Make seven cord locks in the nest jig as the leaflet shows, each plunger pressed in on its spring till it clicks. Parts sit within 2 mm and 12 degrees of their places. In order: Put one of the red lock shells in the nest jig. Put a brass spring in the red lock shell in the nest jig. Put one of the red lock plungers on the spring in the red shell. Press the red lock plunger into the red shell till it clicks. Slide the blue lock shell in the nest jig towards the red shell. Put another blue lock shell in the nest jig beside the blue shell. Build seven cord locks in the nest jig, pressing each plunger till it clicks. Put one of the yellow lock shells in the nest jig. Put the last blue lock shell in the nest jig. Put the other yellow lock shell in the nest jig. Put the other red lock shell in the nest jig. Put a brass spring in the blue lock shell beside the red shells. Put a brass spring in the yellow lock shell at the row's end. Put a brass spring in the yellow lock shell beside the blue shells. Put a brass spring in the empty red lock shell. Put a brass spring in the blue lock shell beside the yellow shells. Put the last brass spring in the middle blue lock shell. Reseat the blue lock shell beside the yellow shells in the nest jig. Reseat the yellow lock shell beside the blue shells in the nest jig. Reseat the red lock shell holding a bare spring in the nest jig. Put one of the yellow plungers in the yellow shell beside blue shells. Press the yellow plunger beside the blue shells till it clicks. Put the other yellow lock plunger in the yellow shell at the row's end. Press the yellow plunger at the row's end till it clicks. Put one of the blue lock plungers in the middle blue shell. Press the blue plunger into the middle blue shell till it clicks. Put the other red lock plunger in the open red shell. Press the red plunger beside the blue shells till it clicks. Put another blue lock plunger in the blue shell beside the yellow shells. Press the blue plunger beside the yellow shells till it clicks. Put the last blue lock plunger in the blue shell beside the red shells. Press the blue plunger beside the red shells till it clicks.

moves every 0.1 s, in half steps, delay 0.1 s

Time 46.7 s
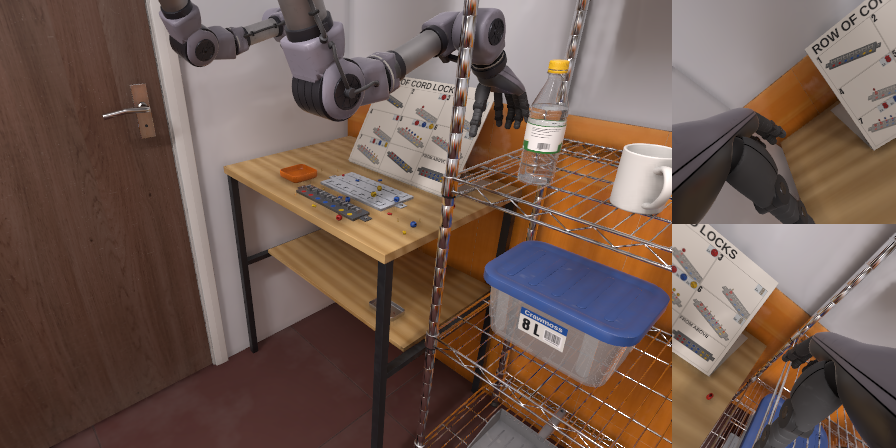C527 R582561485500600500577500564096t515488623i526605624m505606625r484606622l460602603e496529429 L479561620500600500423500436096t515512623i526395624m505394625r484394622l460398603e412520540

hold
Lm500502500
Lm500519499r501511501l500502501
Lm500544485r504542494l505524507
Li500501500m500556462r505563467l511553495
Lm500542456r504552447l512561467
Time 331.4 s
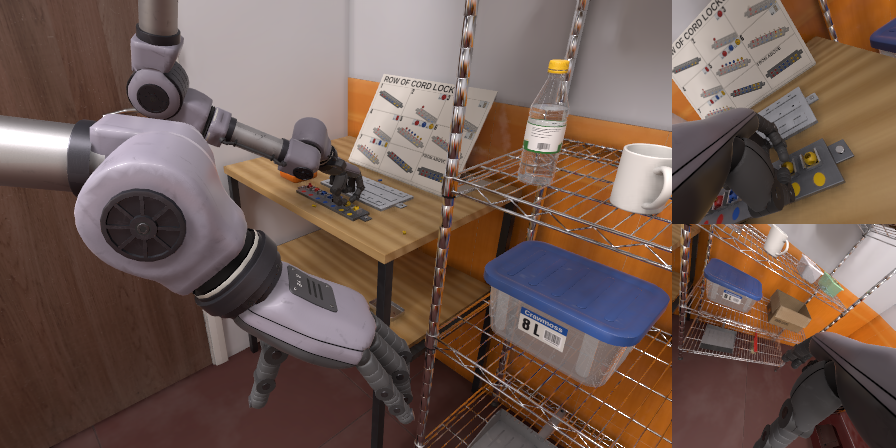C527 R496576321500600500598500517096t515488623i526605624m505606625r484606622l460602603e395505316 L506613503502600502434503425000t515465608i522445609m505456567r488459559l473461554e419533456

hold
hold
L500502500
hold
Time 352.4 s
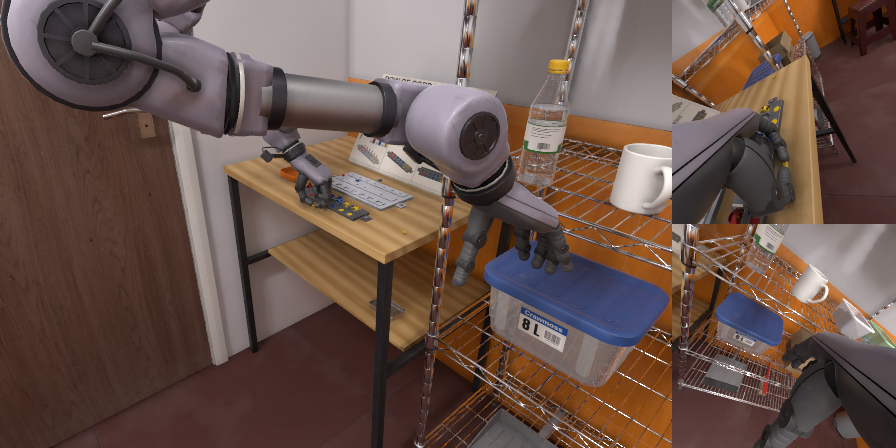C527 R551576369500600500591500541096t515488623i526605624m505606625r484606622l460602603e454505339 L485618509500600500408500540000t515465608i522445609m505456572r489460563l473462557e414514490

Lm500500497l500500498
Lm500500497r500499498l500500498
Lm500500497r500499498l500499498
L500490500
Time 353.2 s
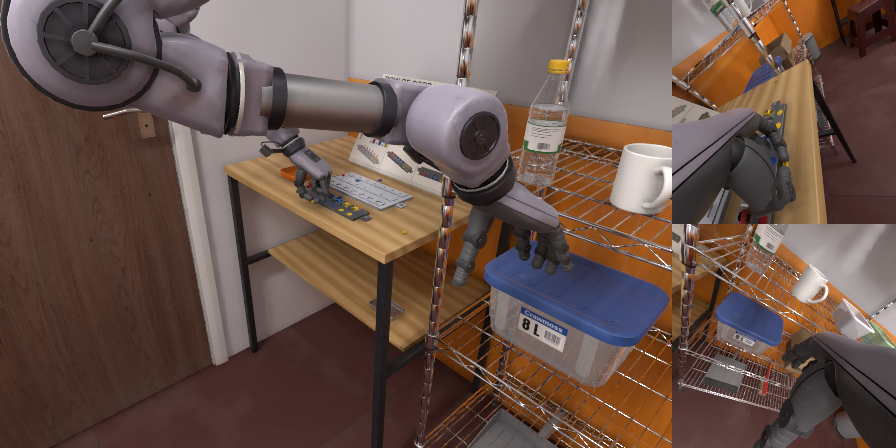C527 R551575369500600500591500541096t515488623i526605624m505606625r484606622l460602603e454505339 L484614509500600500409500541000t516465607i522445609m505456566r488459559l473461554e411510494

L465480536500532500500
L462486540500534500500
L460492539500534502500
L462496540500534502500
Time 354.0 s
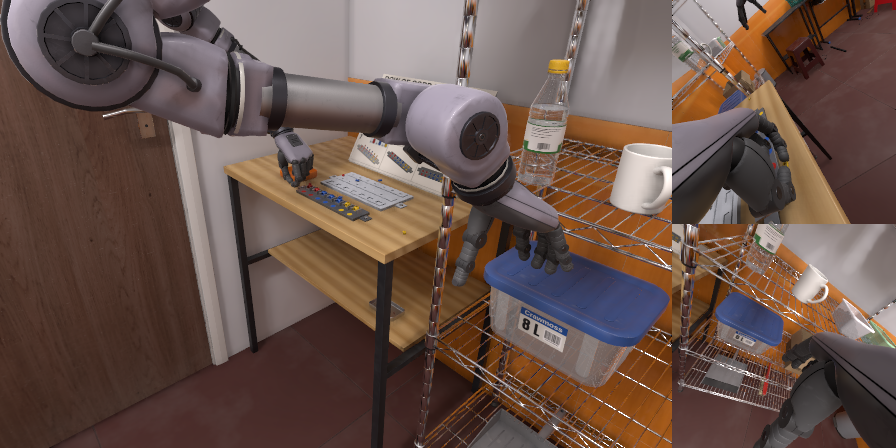C527 R551576370500600500591500541096t515488623i526605624m505606625r484606622l460602603e454505339 L469609525500600500438500578000t516465607i522445609m505456566r488459559l473461554e415498516

L462514538500534502500
L467520534500530502500
L475524526500522500500
L483526517500514500500
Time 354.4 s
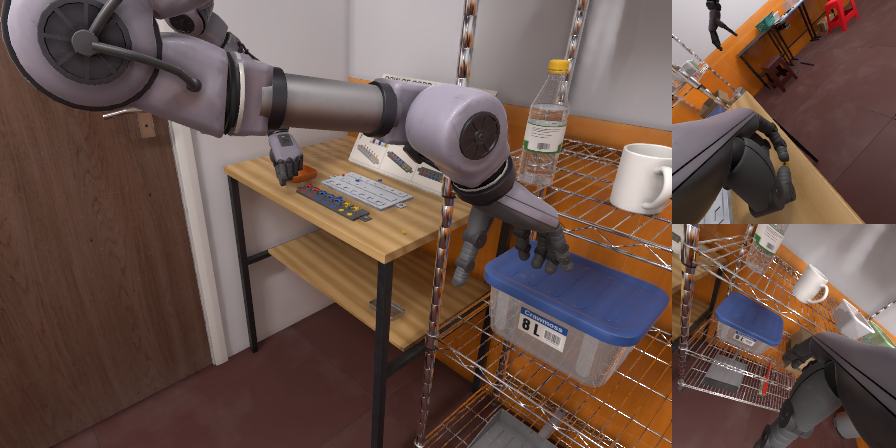C527 R551576370500600500591500541096t515488623i526605624m505606625r484606622l460602603e454505339 L460613533500600500459500591000t516465607i522445609m505456566r488459559l473461554e421504517

L490524508500508502500
L495520503502504502500
L500514500t500498500i500503499
L500510500
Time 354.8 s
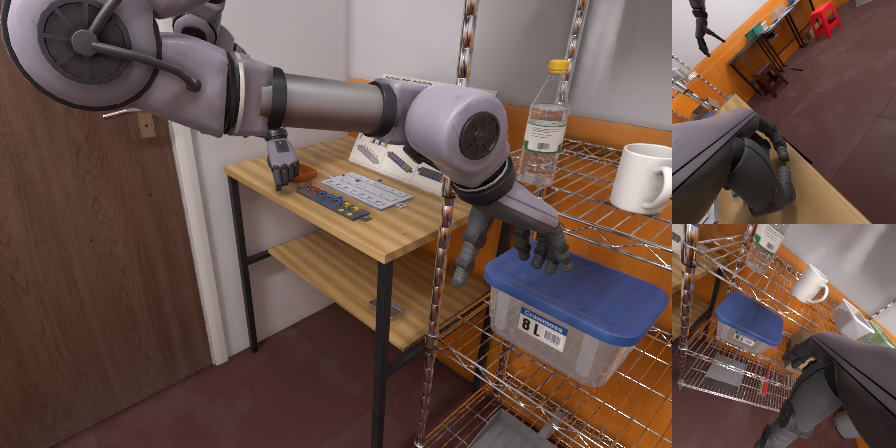C527 R551575369500600500591500541096t515488623i526605624m505606625r484606622l460602603e454505339 L459617535500600500464500593000t516465607i522445609m505456566r488459559l473461554e424508515

L500506500500500500500i500502499
Lt500499500i500501500
L500504500t501500500i500499500
Lt500501500
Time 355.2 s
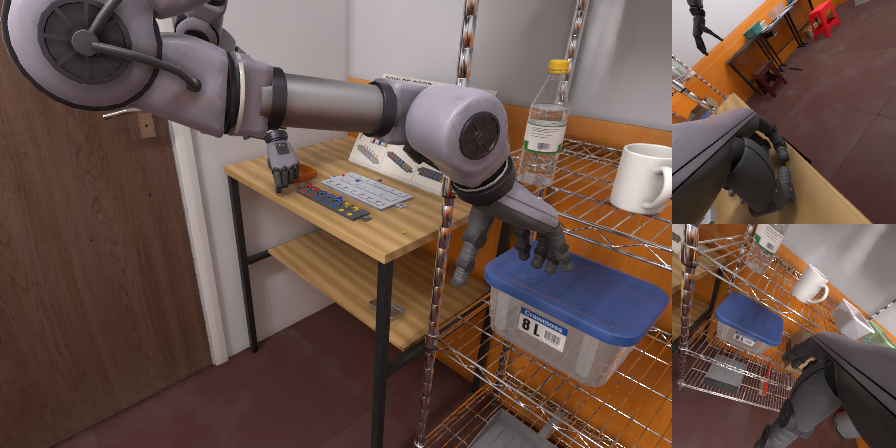C527 R551576370500600500591500541096t515488623i526605624m505606625r484606622l460602603e454505339 L459618535500600500465500593000t515465608i522445609m505456566r488459559l473461554e425509515

Li500498500
Lt500502500i500498500
Lt500504500i500496500
L500500500
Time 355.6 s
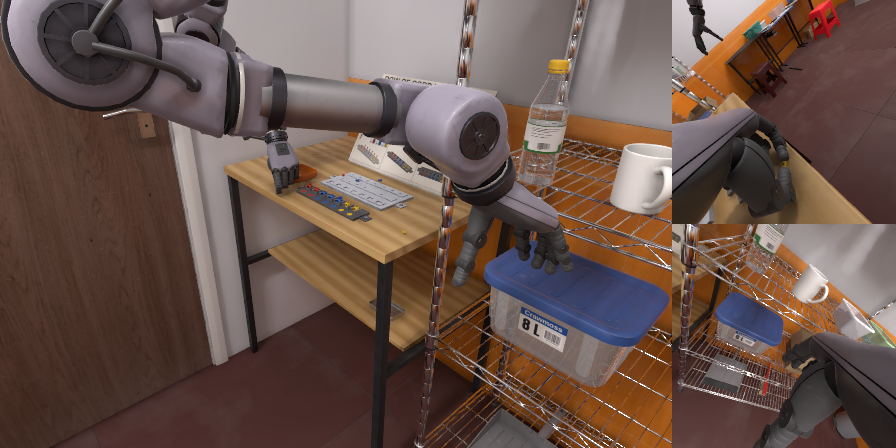C527 R551576369500600500591500541096t515488623i526605624m505606625r484606622l460602603e454505339 L459618535500600500464500593001t516466608i522443609m505456566r488459559l473461554e425510515

Lt500502500i500497500m500500503r500501503l500501502
Lm500500505r500501505l500501504
Lm500500506r500501505l500501504
Li500499501m500500505r500500504l500500503
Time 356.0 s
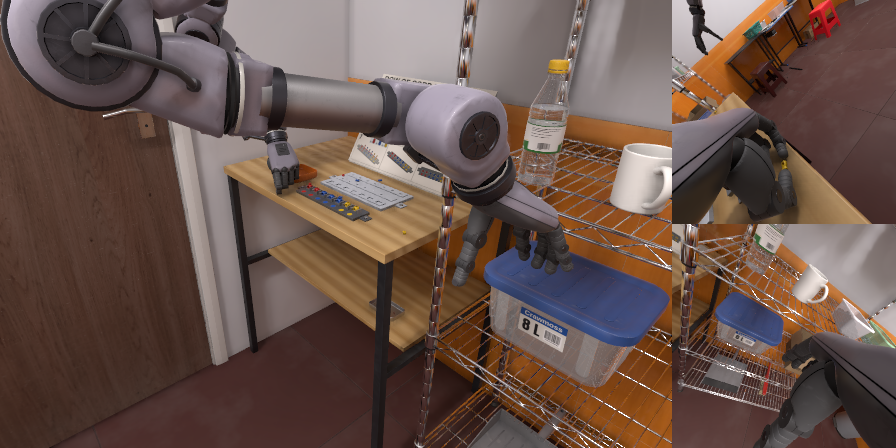C527 R551576369500600500591500541096t515488623i526605624m505606625r484606622l460602603e454505339 L459618535500600500464500593006t516469608i522440609m505457569r489460562l473462556e425510515

Ll500500502
hold
hold
L500488500
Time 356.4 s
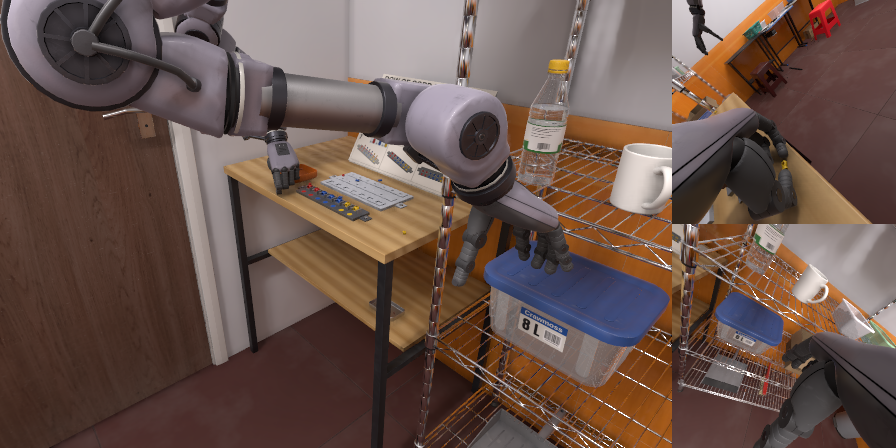C527 R551576369500600500591500541096t515488623i526605624m505606625r484606622l460602603e454505339 L459618535500600500464500593006t516469608i522439610m505457574r489460565l473462559e425510515

L500474500498494502500m500500501r500500501
L499466504493480505500t500499501
L499468506488466508500
L499474508486452510500
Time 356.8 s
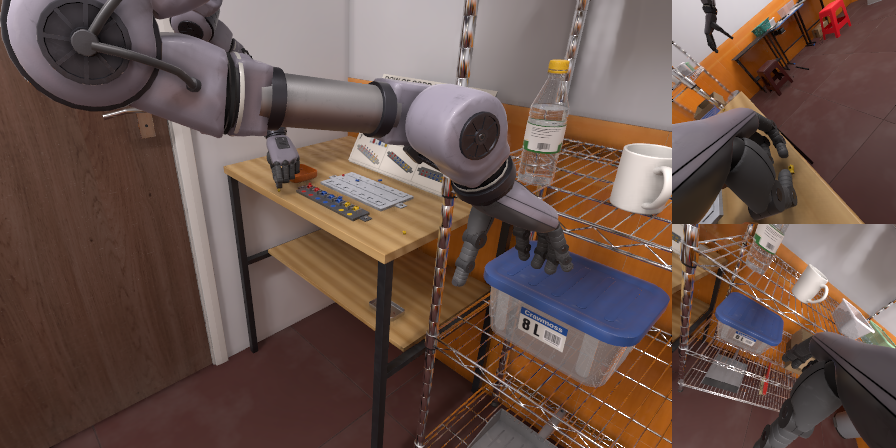C527 R551576370500600500591500541096t515488623i526605624m505606625r484606622l460602603e454505339 L459612535497600496453502588006t516468608i522439610m505457574r489460566l473462559e422503519

L499480508484442511500
L498486510481440513500
L500490510479440512500
L498494510479438512500
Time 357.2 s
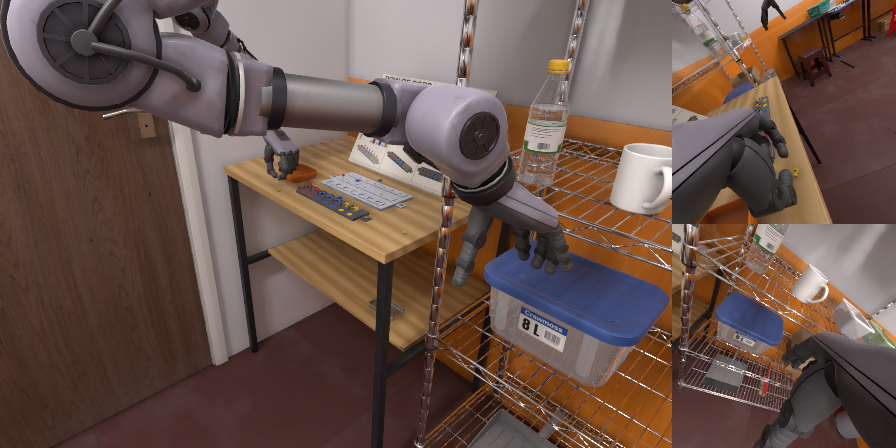C527 R551576369500600500591500541096t515488623i526605624m505606625r484606622l460602603e454505339 L458609536493598483424505564005t516468609i522439610m505457575r489460566l473462559e421500521

L496498509481438513500
L496500509481438513500
L496502509481440513500
L497504507481440513500
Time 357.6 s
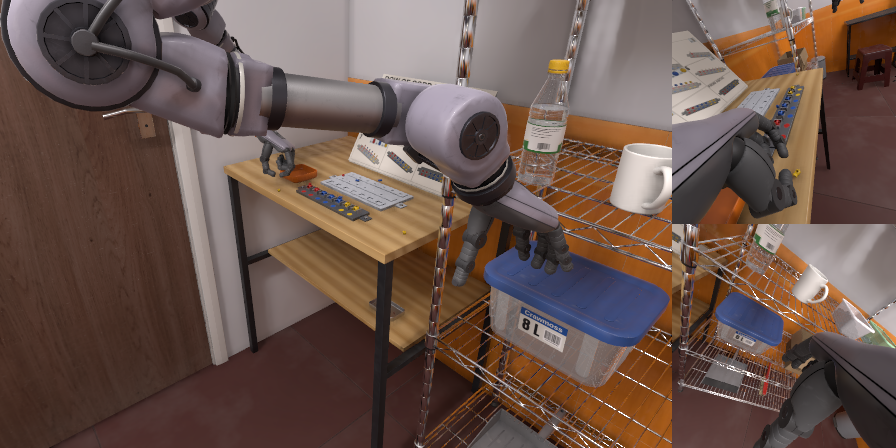C527 R551576369500600500591500541096t515488623i526605624m505606625r484606622l460602603e454505339 L458609538496593464402502519005t516468609i522439610m505457575r489460566l473462559e420498522

L497506507483440513500
L497510507484444511500
L497514507486450510500
L497516506488460508500
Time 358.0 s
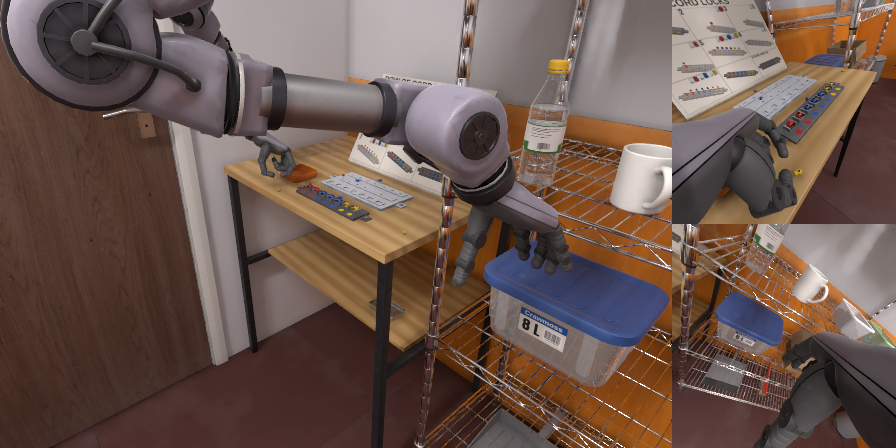C527 R550576369500600500591500541096t515488623i526605624m505606625r484606622l460602603e454505339 L457610539503589454402495483005t516468609i522439610m505457575r489460566l473462559e419498521

L498516502491472506500
L500514502495484503500
hold
L500504500
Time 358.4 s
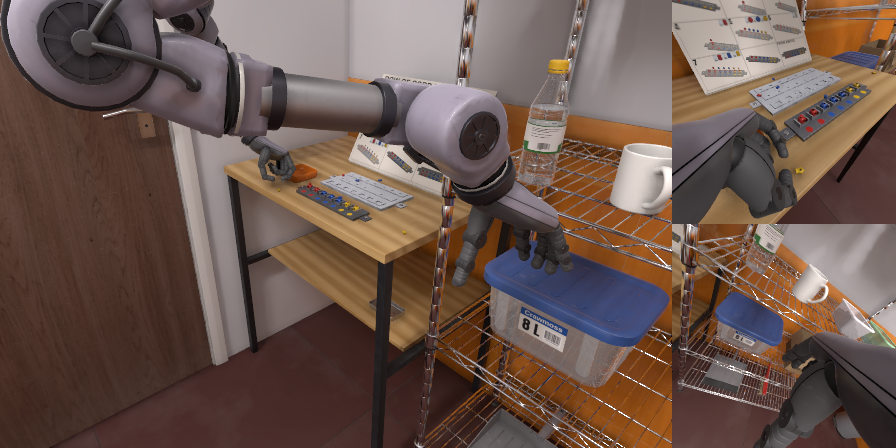C527 R551575369500600500591500541096t515488623i526605624m505606625r484606622l460602603e454505339 L457613540509586450407490466005t516468609i522439610m505457575r489460566l473462559e419500519

hold
hold
hold
L500506490500492500500
L502514480500486500500
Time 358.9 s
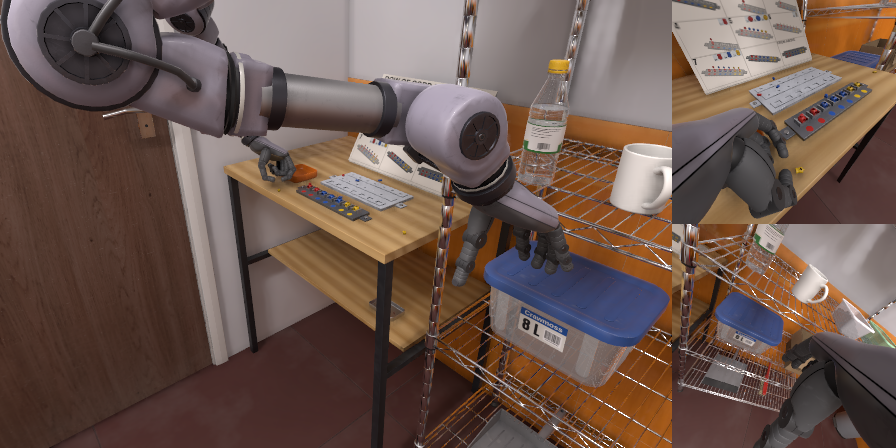C527 R551576369500600500591500541096t515488623i526605624m505606625r484606622l460602603e454505339 L457613539509587451407490466005t516468609i522439610m505457575r489460566l473462559e419501518

L502518478500488500500
L504518489
L503514496
L500510500
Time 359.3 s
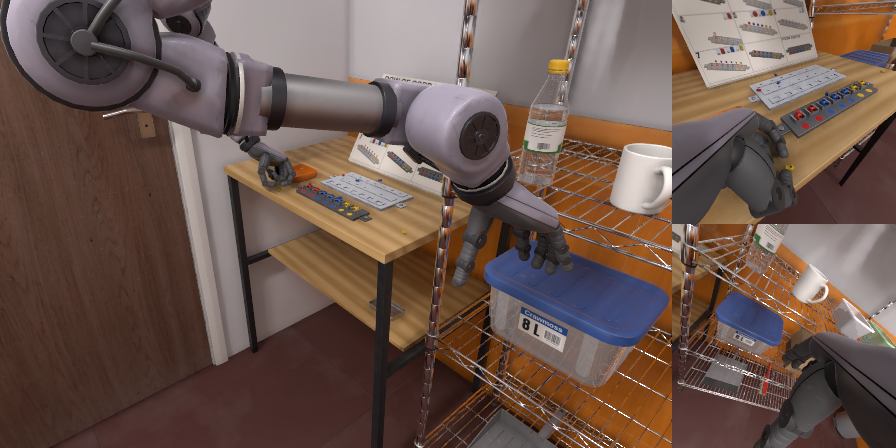C527 R550576369500600500591500541096t515488623i526605624m505606625r484606622l460602603e454505339 L458616536512587451409490459005t516468609i522439610m505457575r489460566l473462559e418503515

L498508500
hold
L500504500
hold
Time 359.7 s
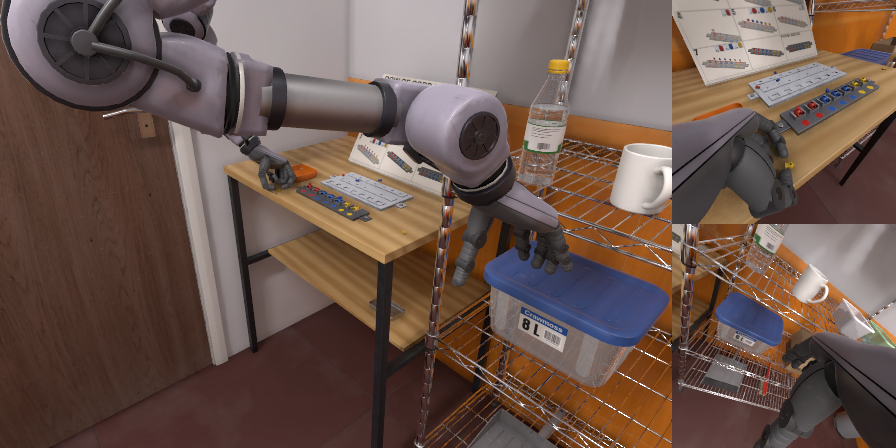C527 R551576369500600500591500541096t515488623i526605624m505606625r484606622l460602603e454505339 L458618536512587451409490459005t516468609i522439610m505457575r489460566l473462559e419505515

Lt500497500i500504500
L500500500t500496500i500505500
Li499506500
Lt499497500i499506500
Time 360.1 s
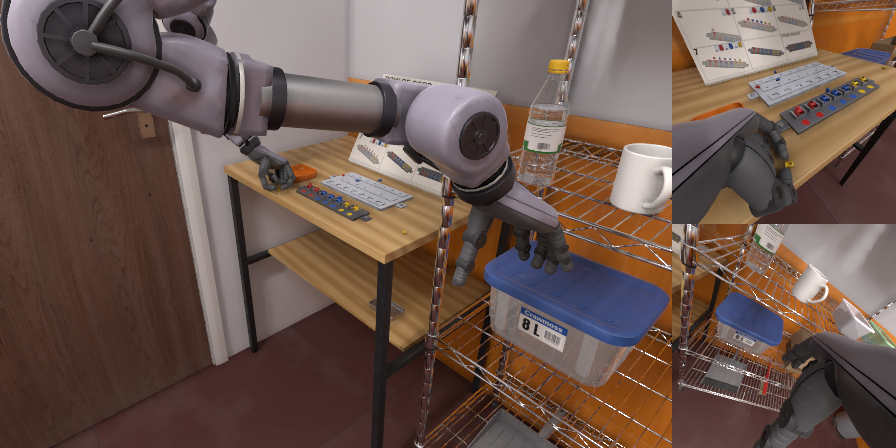C527 R550576369500600500591500541096t515488623i526605624m505606625r484606622l460602603e454505339 L458618536512587451409490459002t516466609i522442610m505457575r489460566l473462559e419505514

Lt499497500i499506500
Li499505499
Lt500501500i500502499
Lt501498498i500504497m500500498r500500498l500500499
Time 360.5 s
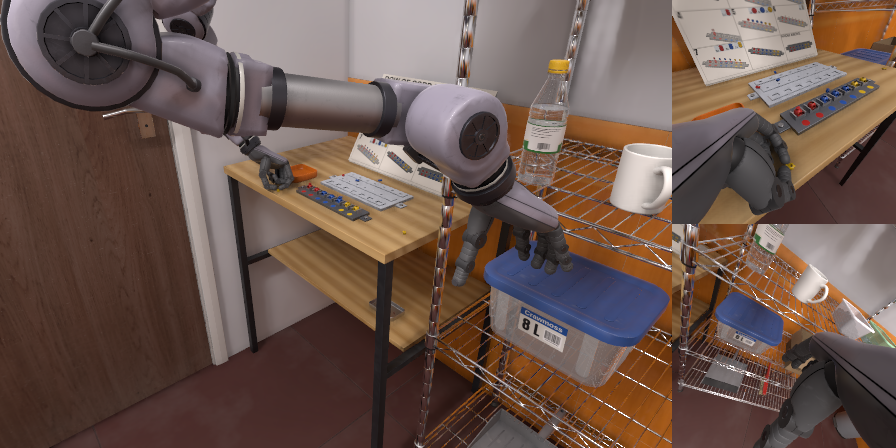C527 R551576370500600500591500541096t515488623i526605624m505606625r484606622l460602603e454505339 L458618536512587451409490459000t515464609i521447611m505457575r489460566l473462559e419505515

Lm500500497r500500497l500500497
Lt500497499i500503498m500500497
Lm500500497r500500497
Lm500500497r500500497l500499498
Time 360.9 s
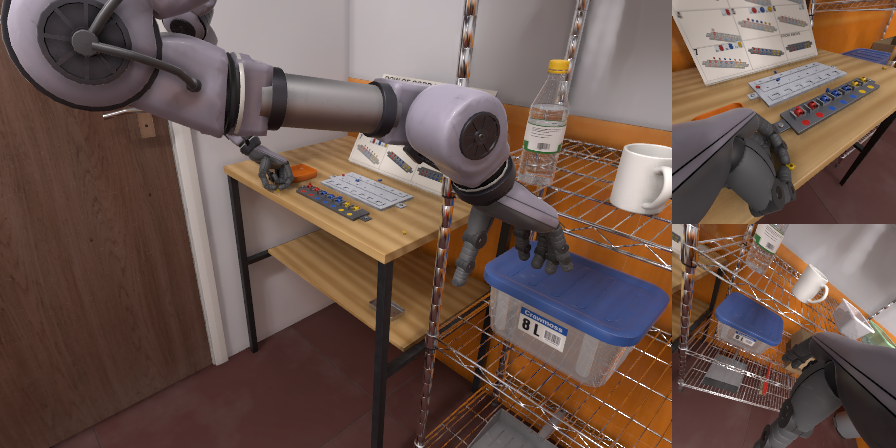C527 R551576369500600500591500541096t515488623i526605624m505606625r484606622l460602603e454505339 L458618536512587451409490459000t516464608i521448610m505457572r489460564l473462557e419505515

Lm500500497
L500494500
L500480500
L500472498496494501500
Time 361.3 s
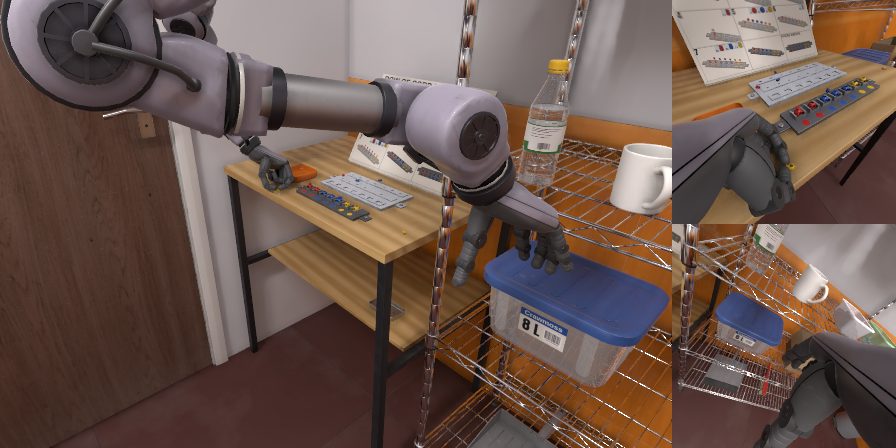C527 R551576369500600500591500541096t515488623i526605624m505606625r484606622l460602603e454505339 L458618536512587451409490459000t515464608i521448610m505456569r489460561l473461555e419504515

L500474492488486500500
L501482486482480501500
L501488482478476500500
L499490482474472499500
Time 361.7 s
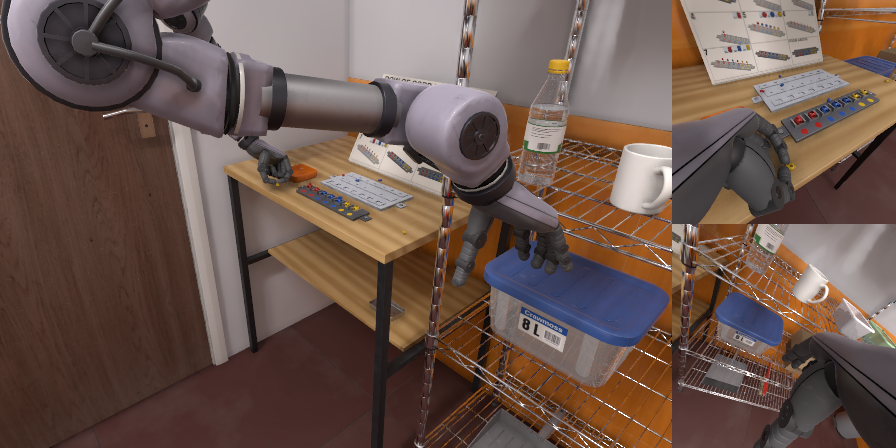C527 R551576369500600500591500541096t515488623i526605624m505606625r484606622l460602603e454505339 L458613534516583447413486453000t515464608i521448610m505456568r489460561l473461555e416499516

L499492482472470499500
L499494482472470499500
L499496482471470501500
L500496480471472501500
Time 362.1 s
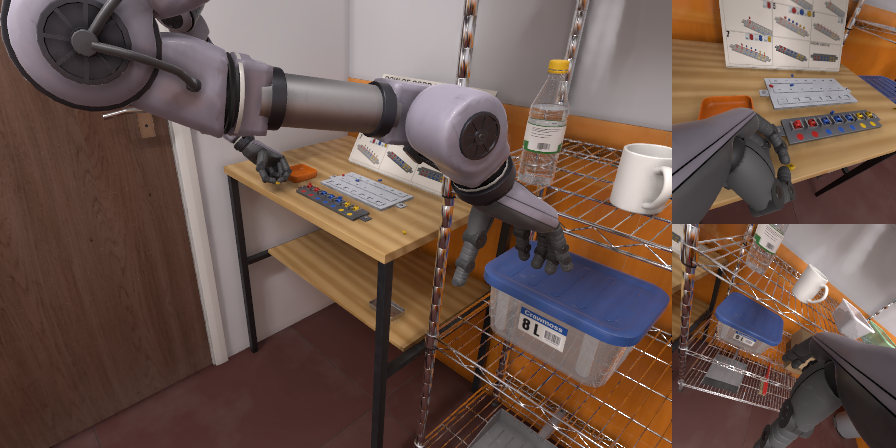C527 R551576369500600500591500541096t515488623i526605624m505606625r484606622l460602603e454505339 L459610530528571436424476439000t515464608i521448610m505456568r489460561l473461555e414499515

L500496480471472501500
L500496480474472499500
L501498482474472499500
L501498482471472501500
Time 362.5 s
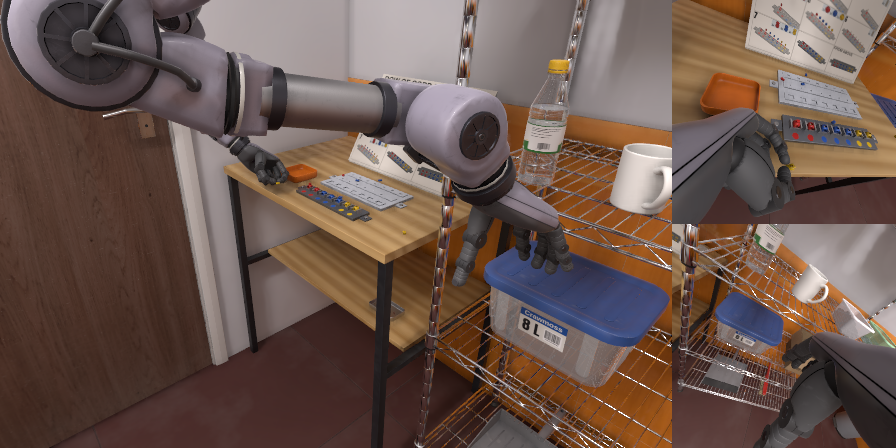C527 R551576369500600500591500541096t515488623i526605624m505606625r484606622l460602603e454505339 L459609526542558430438462431000t515464608i521448610m505456568r489460561l473461555e413500512

L503498482469474500500
L502498480469474500500
L502500480471474501500
L502500480471474501500
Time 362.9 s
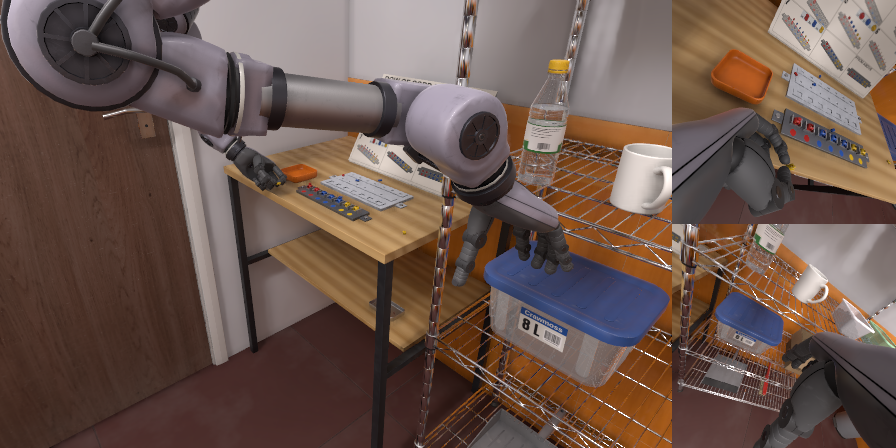C527 R551576369500600500591500541096t515488623i526605624m505606625r484606622l460602603e454505339 L460608522556543429452447430000t515464608i521448610m505457568r489460561l473461555e412502510

L504500480470474498500
L505498483469474500500
L505498483469474500500
L505498483471474501500
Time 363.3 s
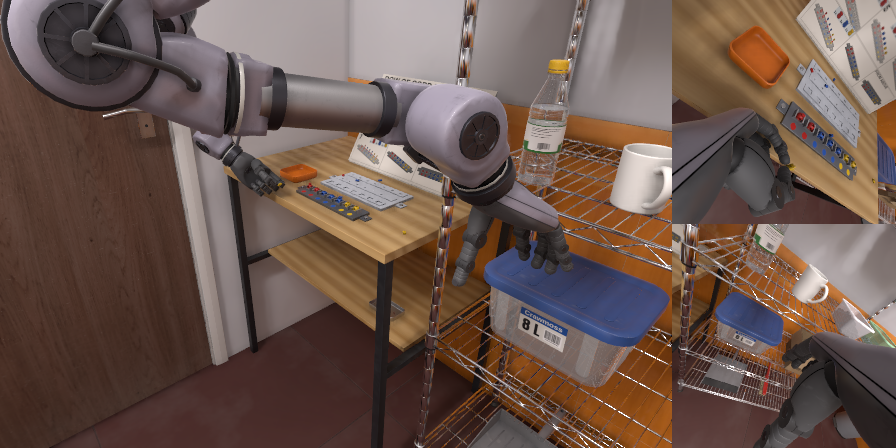C527 R551576369500600500591500541096t515488623i526605624m505606625r484606622l460602603e454505339 L461607518569528433465432435000t515464608i521448610m505456568r489460561l473461555e412503506

L503500482471474501500
L506500481469474500500
L508500481467476500500
L509500483470476498500
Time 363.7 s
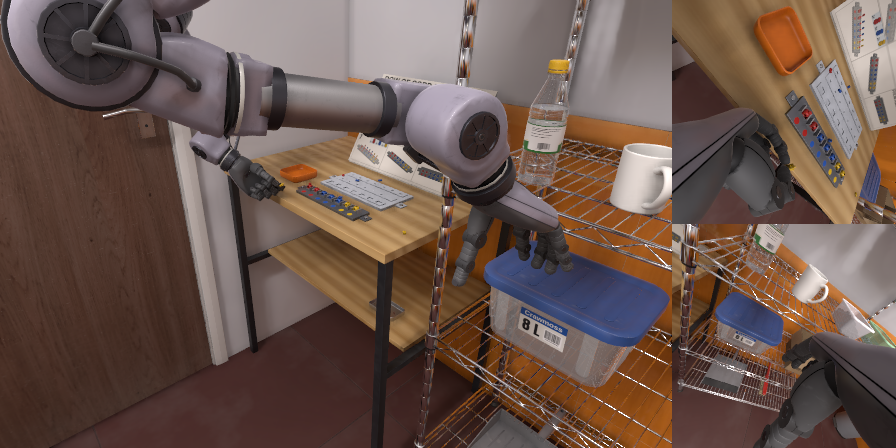C527 R551576369500600500591500541096t515488623i526605624m505606625r484606622l460602603e454505339 L463607515581515443477419446000t515464608i521448610m505457568r489460561l473461555e410504503

L509500483470476498500
L509500483467476500500
L511498484467476500500
L511498484469476500500
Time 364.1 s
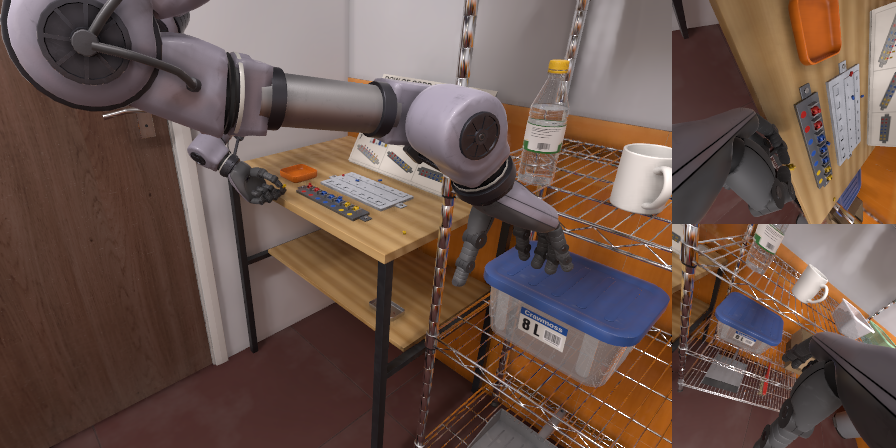C527 R551576369500600500591500541096t515488623i526605624m505606625r484606622l460602603e454505339 L465606511591502458486407465000t515464608i521448610m505456568r489460561l473461555e410506499

L511500484469478500500t502497499i500503499r500499500
L513500486467478500500
L515498486467478500500
L510498488476482499500
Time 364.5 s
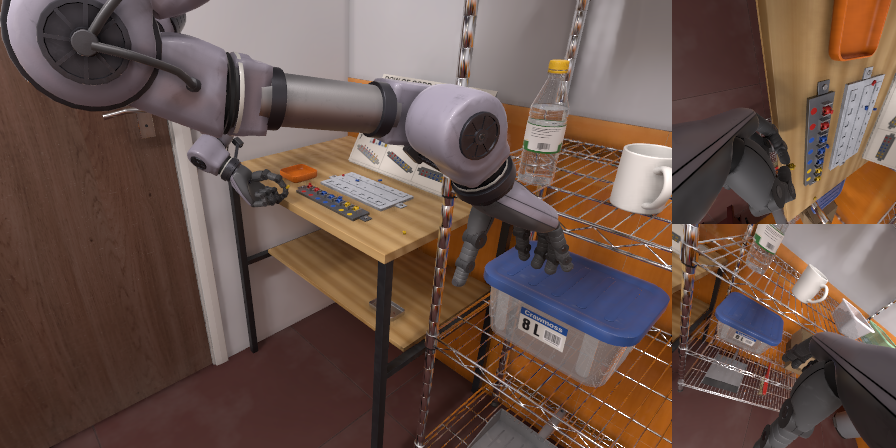C527 R551576369500600500591500541096t515488623i526605624m505606625r484606622l460602603e454505339 L468606509596495472489402482000t516464609i521448610m505456568r489459561l473461555e409506496

L503500494488492500500
L500500500496498499500
hold
hold
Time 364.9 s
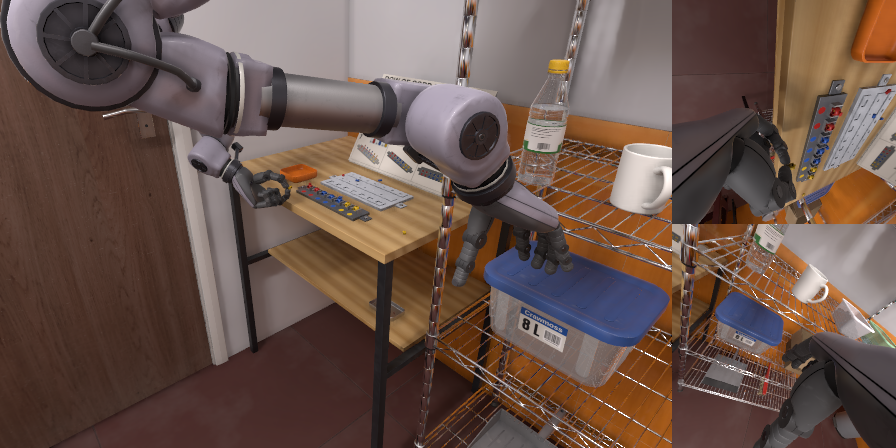C527 R551576369500600500591500541096t515488623i526605624m505606625r484606622l460602603e454505339 L469605508598492481490401493000t516464609i521448610m505456568r488459561l473461555e408506495

L507500493488492500500
L514498490474482499500
L517498487467478500500t500496498
L517498487467478500500
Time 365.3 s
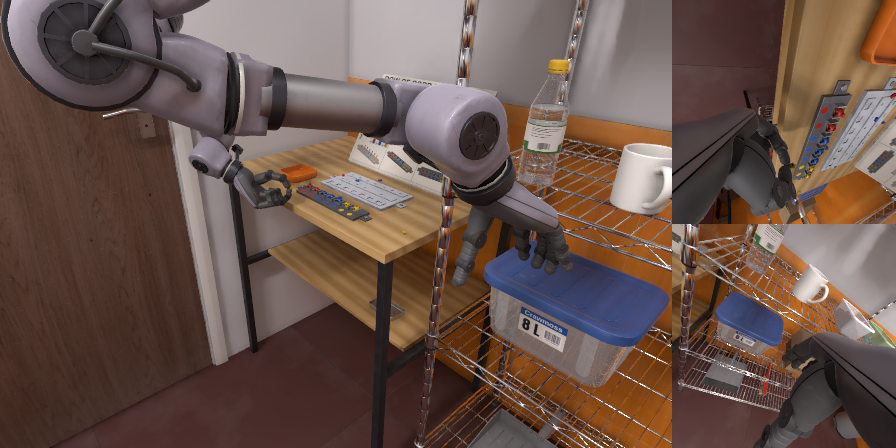C527 R551576369500600500591500541096t515488623i526605624m505606625r484606622l460602603e454505339 L471605507599490488490400501000t516464609i521448610m505457568r488459561l473461555e408507494

L519498487468478498500
L520498490466478498500
L520498490465480500500
L520498490465480500500
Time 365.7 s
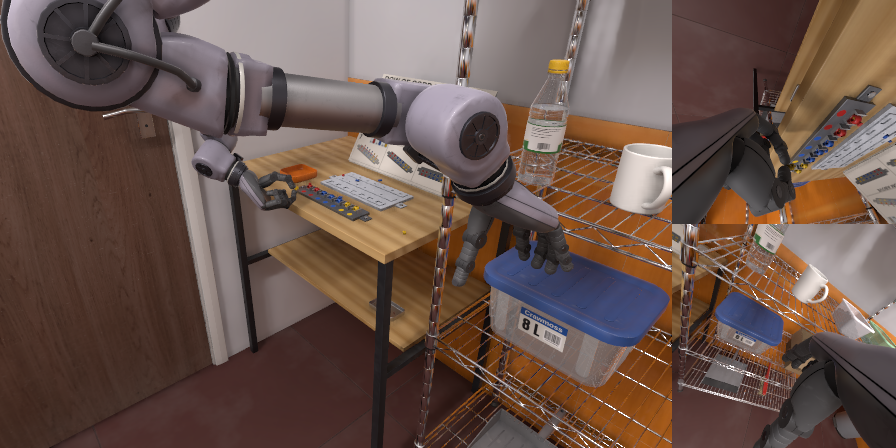C527 R551576369500600500591500541096t515488623i526605624m505606625r484606622l460602603e454505339 L474605505599489506487404523000t516464608i521448611m505456568r488459561l473461555e408507491

L520498490465480500500
L520498492466480498500
L522496492466480498500
L524496492466480498500
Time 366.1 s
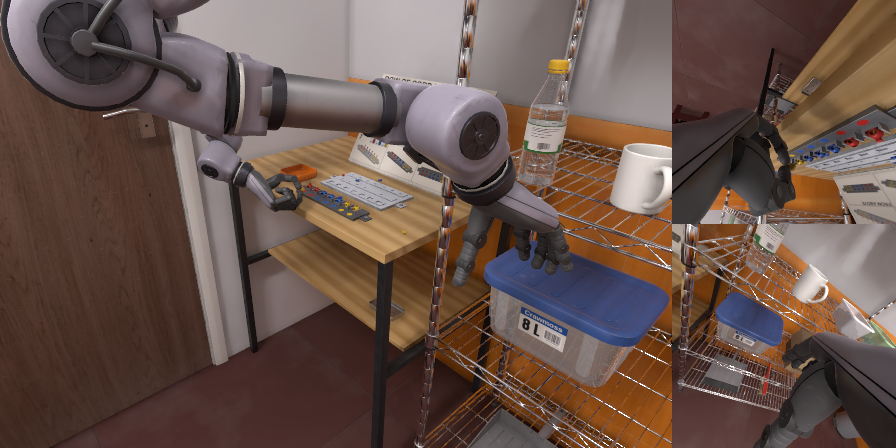C527 R551576369500600500591500541096t515488623i526605624m505606625r484606622l460602603e454505339 L478604504597492523482412544000t516464608i521448611m505457568r488459561l473461555e407508489

L524496492465480500500
L523496494465480500500
L525496495466482498500
L525496495466482498500
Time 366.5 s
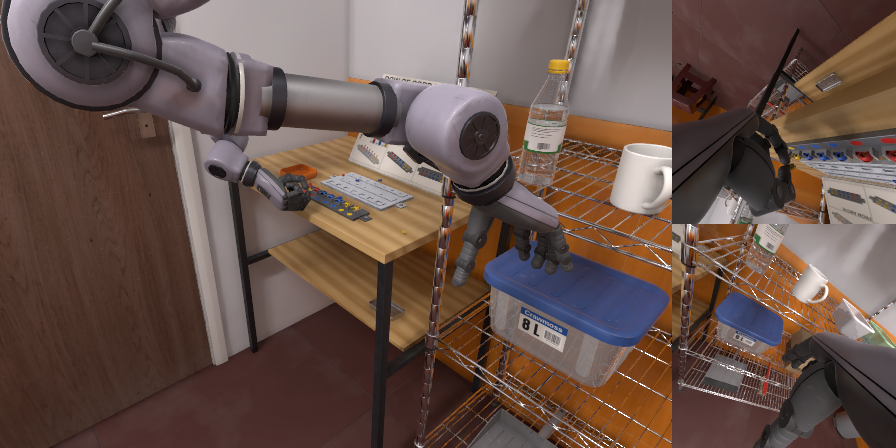C527 R551576369500600500591500541096t515488623i526605624m505606625r484606622l460602603e454505339 L483604503592499539473426561000t516464608i521448611m505456568r488459561l473461555e407508487

L527496495464482497500
L527496497464482497500
L527496497466482498500
L527494497466482498500
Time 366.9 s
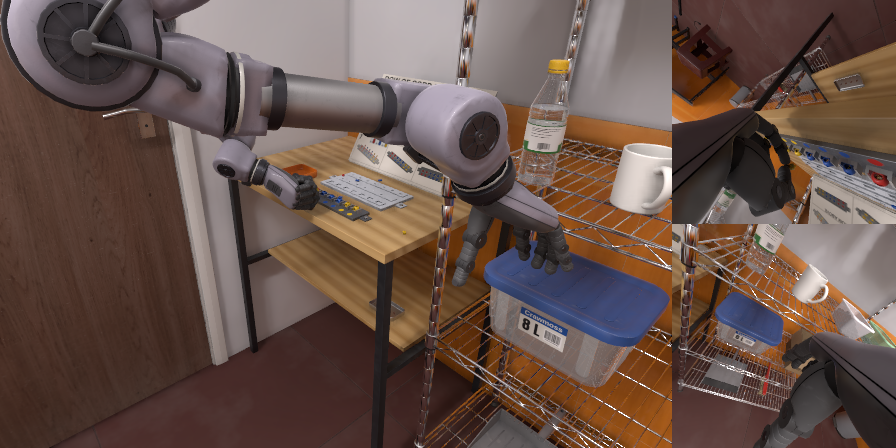C527 R551576369500600500591500541096t515488623i526605624m505606625r484606622l460602603e454505339 L488603502586509550463444574000t516464608i521448611m505457568r488459561l473461555e407509486

L527496497464482497500
L529496499464482497500
L529496499466482498500
L529494499466484496500
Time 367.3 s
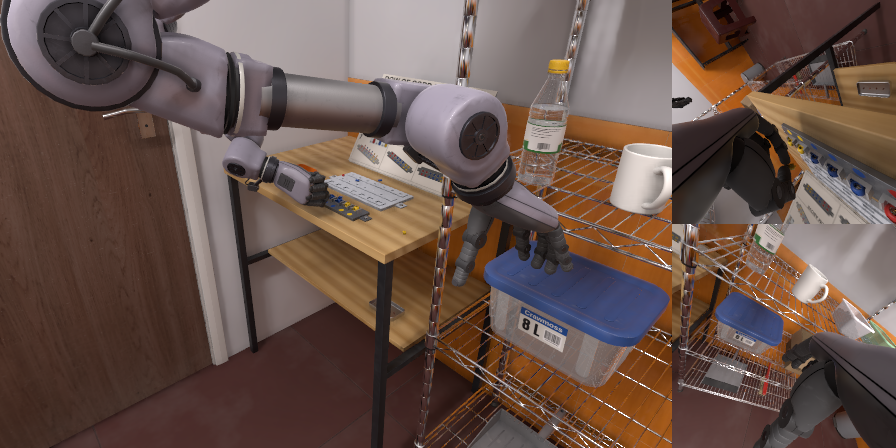C527 R551576369500600500591500541096t515488623i526605624m505606625r484606622l460602603e454505339 L494603502579521557452464580000t516464608i521448611m505456568r488459561l473461555e408510485

L529494499464484495500
L528496501464484497500
L530496502462484497500
L528496501464484495500
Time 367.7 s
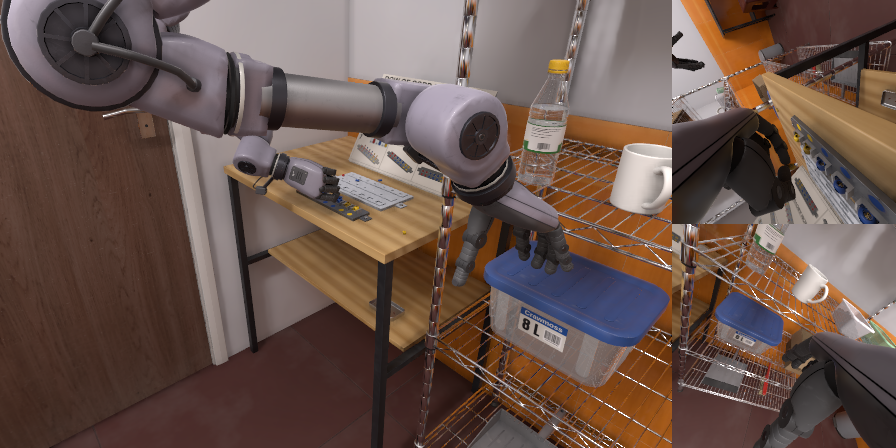C527 R551576369500600500591500541096t515488623i526605624m505606625r484606622l460602603e454505339 L500603502573534559442486580000t516464608i521448611m505456568r488459561l473461555e409511485

L528496501466484496500
L524496501470486496500
L518496499476490498500
L512498500484494499500
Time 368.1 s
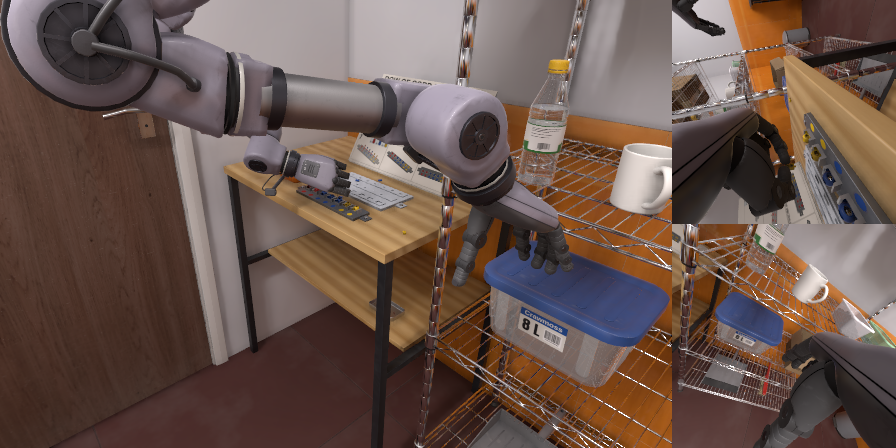C527 R551576369500600500591500541096t515488623i526605624m505606625r484606622l460602603e454505339 L505602502568547557433507574000t516464608i521448611m505456568r488459561l473461555e411513485

L508500501492496500500
L504500501496498499500
hold
hold
